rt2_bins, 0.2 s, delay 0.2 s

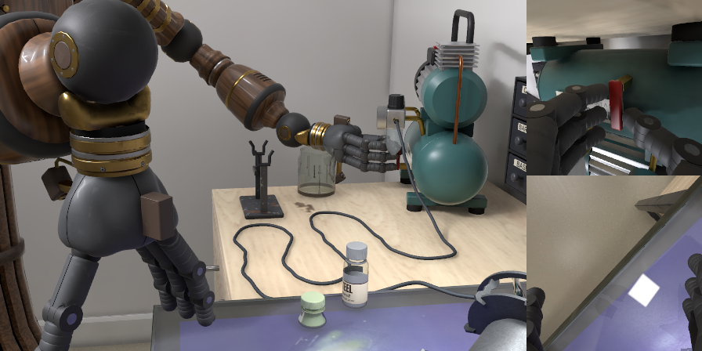R 699 -237 77, 0 0 -100, 0 100 0, 126, tips 0 -75 145, 23 74 147, 0 74 147, -23 74 147. L 532 592 36, 100 5 -7, -4 99 12, 14, tips 0 17 145, 23 -15 147, 0 -15 147, -23 -15 147. Camera 1080 -543 356, -58 76 -28, 79 61 0

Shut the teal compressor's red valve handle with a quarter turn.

0 128 128 128 128 128 128 0 128 128 128 128 128 128 128 128 128 128 128 128 128 128 128 129 129 128 255 128 125 128 128 128 128 128 129 128 128 129 128
